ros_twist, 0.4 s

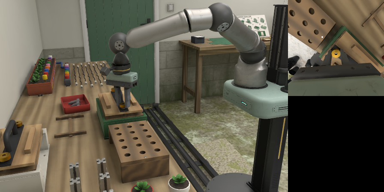R 682 136 121, 0 1 -100, 71 -70 0, 27. Camera 849 1090 486, -24 -91 -33, -96 26 -3

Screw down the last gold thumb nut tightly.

twist: {linear: {x: 0.000, y: 0.000, z: 0.000}, angular: {x: -0.01, y: -0.03, z: -0.38}}
gripper: {position: 0.022}
